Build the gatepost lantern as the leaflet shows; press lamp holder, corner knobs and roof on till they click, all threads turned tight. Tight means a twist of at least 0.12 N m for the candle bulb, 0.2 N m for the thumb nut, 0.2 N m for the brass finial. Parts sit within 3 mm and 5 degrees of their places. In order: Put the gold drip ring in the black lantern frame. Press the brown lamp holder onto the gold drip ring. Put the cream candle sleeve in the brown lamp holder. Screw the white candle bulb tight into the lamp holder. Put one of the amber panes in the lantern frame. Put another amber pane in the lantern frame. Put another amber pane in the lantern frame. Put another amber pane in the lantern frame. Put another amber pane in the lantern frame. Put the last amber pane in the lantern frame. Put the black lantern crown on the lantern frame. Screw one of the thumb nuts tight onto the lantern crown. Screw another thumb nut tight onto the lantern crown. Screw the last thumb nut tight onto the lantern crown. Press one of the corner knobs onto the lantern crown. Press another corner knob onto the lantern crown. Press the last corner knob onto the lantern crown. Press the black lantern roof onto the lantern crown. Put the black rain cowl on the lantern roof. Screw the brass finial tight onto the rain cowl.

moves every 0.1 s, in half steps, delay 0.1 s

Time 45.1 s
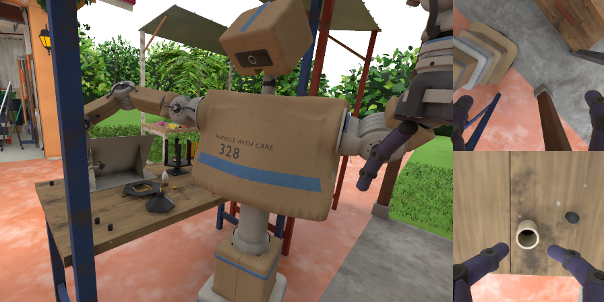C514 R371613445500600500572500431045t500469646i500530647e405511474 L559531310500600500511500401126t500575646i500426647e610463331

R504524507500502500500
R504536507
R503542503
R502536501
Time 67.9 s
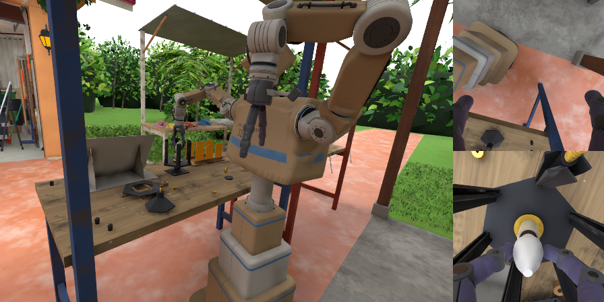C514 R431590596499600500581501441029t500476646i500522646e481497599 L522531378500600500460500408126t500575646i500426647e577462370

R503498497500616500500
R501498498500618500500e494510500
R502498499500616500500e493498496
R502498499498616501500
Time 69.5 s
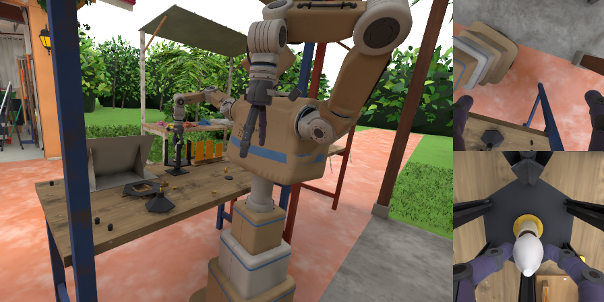C514 R431590596501600499432501574033t500474646i500524647e480502600 L522531378500600500460500408126t500575646i500426647e577463370

Ri500503500
R504496499500492500500
R502496499500452500500
R502496499500406500500
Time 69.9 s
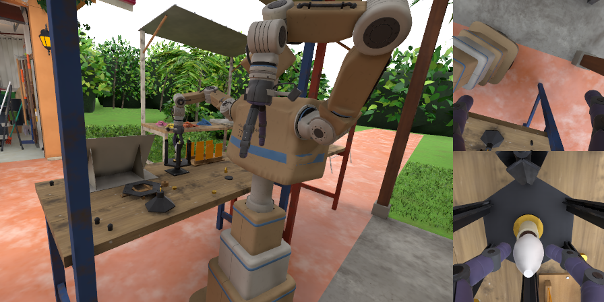C514 R431590596501600499432501573040t500471646i500528647e480502600 L522531378500600500460500408126t500575646i500426647e577463370

R502496499500384500500
R501494498501380502500
R503496497501382502500
R504496499500384500500
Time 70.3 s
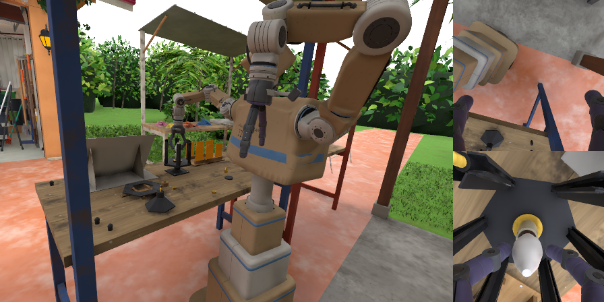C514 R430590596501600500400501504040t500471646i500528647e480499599 L522531378500600500460500408126t500575646i500426647e577463370

R504496499500384500500
R503496497500384500500
R504496499500384500500
R506496498500382500500
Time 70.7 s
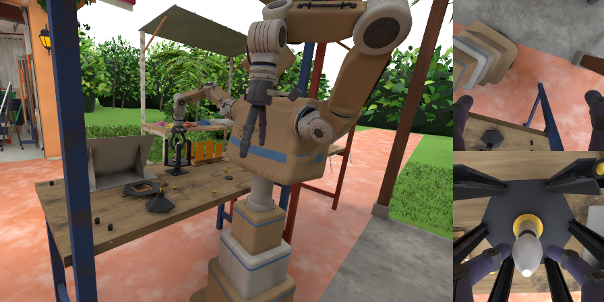C514 R431590595500600501432500426040t500471646i500528647e479495598 L522531378500600500460500408126t500575646i500426647e577463370

R506496498500380500500
R504496499500380500500
R504496501500382500500
R504496501500382500500e489474480
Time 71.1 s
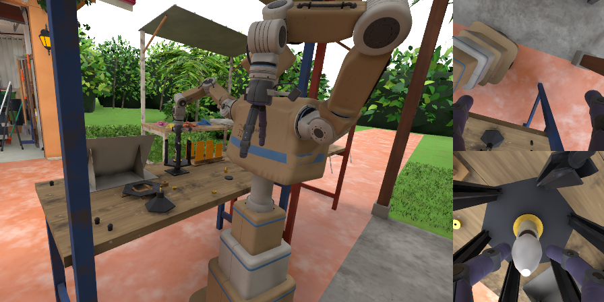C514 R431590595500600500515500401040t500471646i500528647e479491595 L522531378500600500460500408126t500575646i500426647e577463370

R504498501500382500500
R504496499500380500500
R504496501500382500500
R504496501500384500500
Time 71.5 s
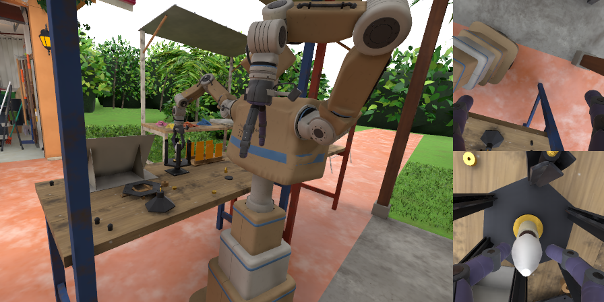C514 R431590596500600500586500449040t500471646i500528647e477485591 L522531378500600500460500408126t500575646i500426647e577463370

R502496501500380500500
R502496501500382500500
R502496499500382500500
R502496499498382501500
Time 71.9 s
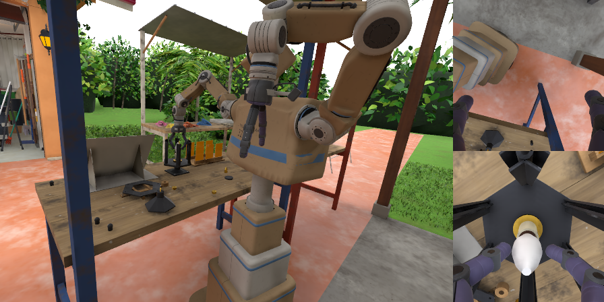C514 R431590596501600500594499533040t500471646i500528647e474481587 L522531378500600500460500408126t500575646i500426647e577463370

R502496501498382501500
R502496501501380502500t500505500i500495500
R502498499501382502500
R502496499500388500500t500505500i500495500
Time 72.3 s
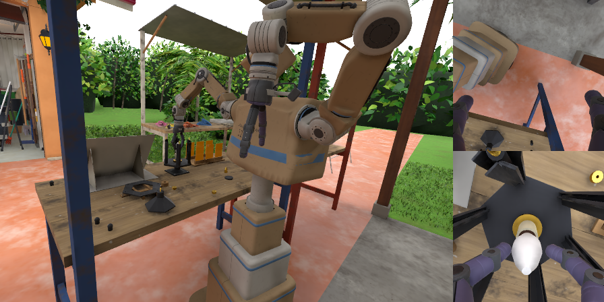C514 R431590596500600500535500594038t500472646i500527647e471478582 L522531378500600500460500408126t500575646i500426647e577463370

R502496501500430500500t500501499i500497499
Rt500506498i500491497
Rt500511496i500484494
Rt500513496i500483494
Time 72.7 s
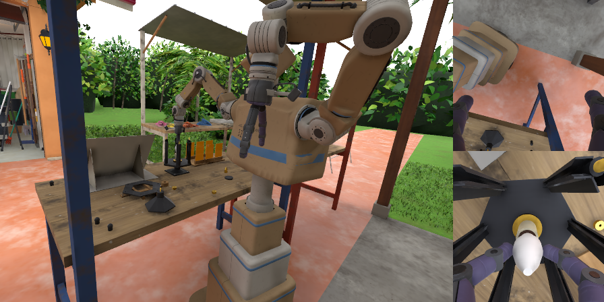C514 R431590596500600500482500598031t500475646i500523646e468477578 L522531378500600500460500408126t500575646i500426647e577463370

R504496499500508500500t500514496i500483494
R504496499500546500500
R504496499500588500500
R504498499500608500500
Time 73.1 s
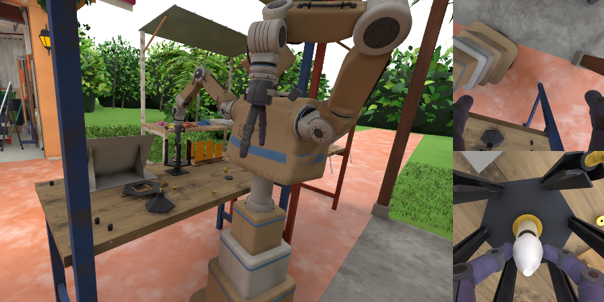C514 R431590596500600500496500600029t500476645i500522646e469478579 L522531378500600500460500408126t500575646i500426647e577463370

R504498499501612502500
R504498499501612502500
R504498499500612500500
R504498499499612498500
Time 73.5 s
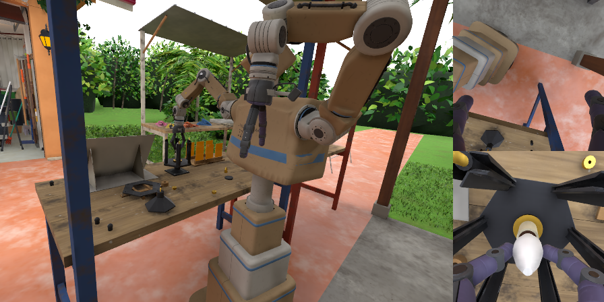C514 R431590596499600500570501571029t500476646i500522646e473480585 L522531378500600500460500408126t500575646i500426647e577463370

R503498497500610500500
R503498497500612500500
R503498497500612500500
R504498499500612500500
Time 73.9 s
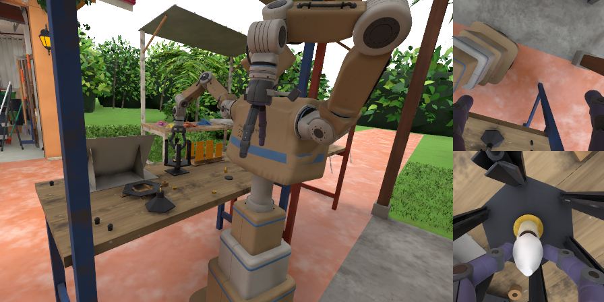C514 R431590596500600500600500495029t500476645i500522646e476484590 L522531378500600500460500408126t500575646i500426647e577463370

R503498497500610500500
R501498498500612500500
R502498499500610500500
R502498499500612500500
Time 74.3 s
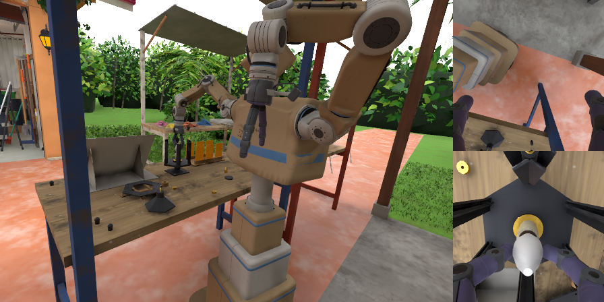C514 R431590595500600500563500423029t500476645i500522646e478488594 L522531378500600500460500408126t500575646i500426647e577463370

R502498499500612500500
R501498498500612500500
R502498499500612500500
R502498499500612500500
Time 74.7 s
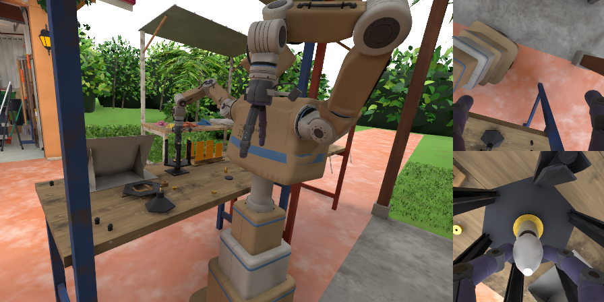C514 R431590595500600500486500401029t500476646i500522646e479493597 L522531378500600500460500408126t500575646i500426647e577463370

R502498499500614500500
R502498499500614500500
R502498501500614500500
R502498501501610502500
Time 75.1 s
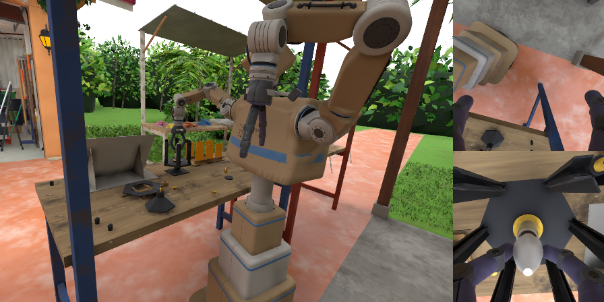C514 R431590596500600500416500445029t500476646i500522646e480497599 L522531378500600500460500408126t500575646i500426647e577463370

R502498501501610502500t500510497i500487496
R504498501500612500500t500503499i500496499
R504496499500604500500t500499500i500501500
R502496499500566500500t500497500i500503500
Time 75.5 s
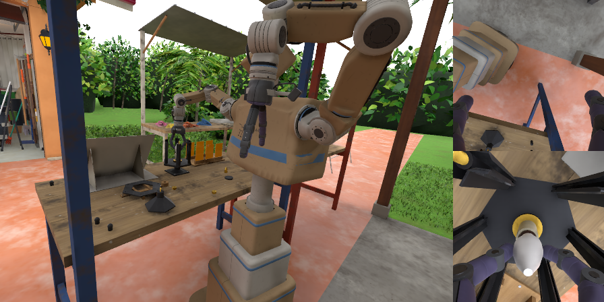C514 R431591596500600500403500524030t500476646i500523646e480500600 L522531378500600500460500408126t500575646i500426647e577463370

R502496499500524500500t500497500i500503500
hold
Ri500502500
R504498499501492502500t500499500i500502500
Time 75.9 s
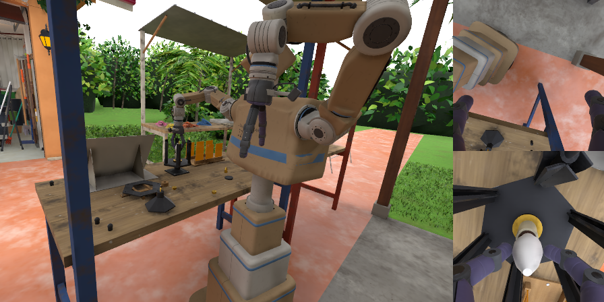C514 R430590596500600500415500552036t500473646i500526646e480502600 L522531378500600500460500408126t500575646i500426647e577463370

R504498499501452502500
R502496499500410500500t500499500
R503496497499390498500i500501500
R503496497500384500500
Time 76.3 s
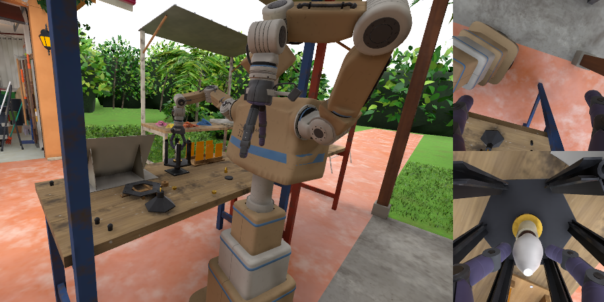C514 R431590596500600500402500521039t500472646i500527646e480500600 L522531378500600500460500408126t500575646i500426647e577463370

R503496497500384500500
R504496499500386500500
R504496499500386500500e493478489
R504496499500388500500
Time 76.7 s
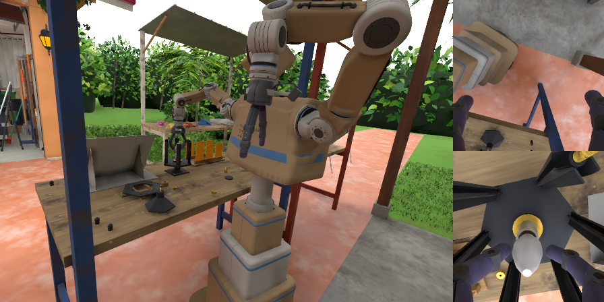C514 R431590596500600500421500439040t500471646i500528646e480497598 L522531378500600500460500408126t500575646i500426647e577463370

R504496499500386500500
R504498499500386500500
R504496499500388500500
R504496499500386500500
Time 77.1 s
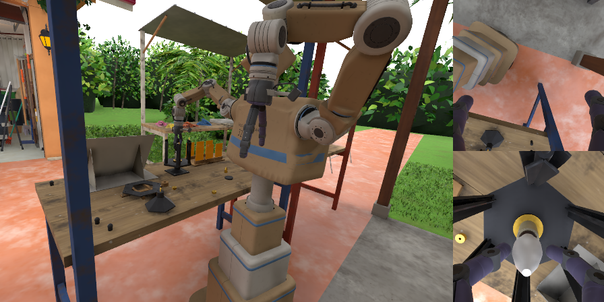C514 R431591595500600500493500400040t500471646i500528646e479492596 L522531378500600500460500408126t500575646i500426647e577462370

R504496501500386500500
R506496500500388500500
R504496501500388500500
R504496499500388500500
